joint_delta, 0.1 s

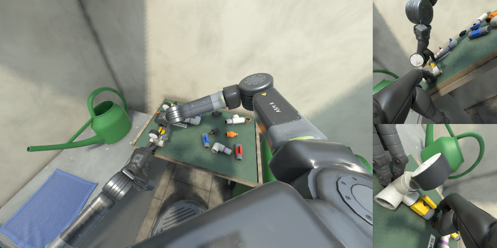R joints 85 28 -113 94 36 -43 40, 542 -77 40, 30 -26 -92, 65 76 0, 0, tips 9 38 123, 15 61 125, 7 45 63, -10 43 56, -22 42 51. L joints 11 34 -50 120 -1 -43 37, 387 37 14, 35 -23 -91, -76 50 -42, 96, tips 15 12 123, 24 -101 125, 6 -101 126, -10 -40 66, -22 -39 60. Torso joints 370. Base. Head -20 49. Camera 65 -27 599, 61 -23 -76, -35 -94 0

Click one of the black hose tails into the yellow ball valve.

R498496499513501502502501t509522491i505475489m500500500r500499500l500500500 L515493497492511494496500t500500500i499479491m501476494r500500500l500500500 B500500500
